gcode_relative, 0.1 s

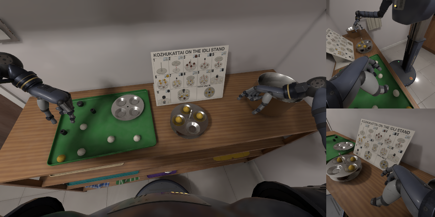R 464 -419 152, -19 46 -87, 93 38 0, 52, tips 15 1 125, 15 92 126, 6 44 74, -10 40 66, -21 39 60. L 382 345 227, -45 0 -89, 1 100 0, 32, tips 15 -14 125, 15 -79 126, 6 -44 74, -10 -40 66, -22 -39 59. Base. Head -3 55. Camera 123 -5 642, 57 -3 -82, -6 -100 0

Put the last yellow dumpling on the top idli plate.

T1 G91 G1 X0.0 Y0.0 Z0.0 A0.0 B0.0 C0.0 S52.0
T2 G91 G1 X-7.3 Y11.2 Z-17.2 A0.3 B-2.7 C-0.2 S32.4
